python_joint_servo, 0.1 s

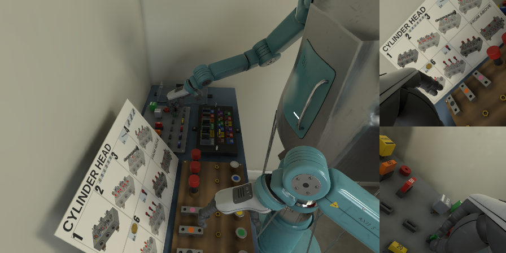R joints 20 35 -36 87 10 -49 45, 511 -291 22, 9 -1 -100, 99 -10 9, 0, tips 15 37 125, 17 55 126, 7 43 74. L joints -20 28 1 144 15 -82 22, 306 274 147, -3 0 -100, -100 0 3, 96, tips 15 12 123, 21 -106 124, 4 -106 125. Torso joints 417. Base. Camera 374 547 647, 6 -76 -64, -100 -8 0
right.servo_j([0.347, 0.609, -0.620, 1.510, 0.170, -0.850, 0.781])
right.gripper.move(0.000)
right.move_thumb(0.015, 0.037, 0.125)
right.move_index(0.017, 0.055, 0.126)
right.move_middle(0.007, 0.043, 0.074)
left.servo_j([-0.352, 0.492, 0.022, 2.509, 0.269, -1.438, 0.382])
left.gripper.move(0.096)
left.move_thumb(0.015, 0.012, 0.123)
left.move_index(0.021, -0.106, 0.124)
left.move_middle(0.004, -0.106, 0.125)
torso.move(0.417)
base.move(0.000, 0.000, 0.000)

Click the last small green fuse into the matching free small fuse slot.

right.move_thumb(0.015, 0.039, 0.124)
right.move_index(0.017, 0.052, 0.125)
right.move_middle(0.007, 0.043, 0.073)
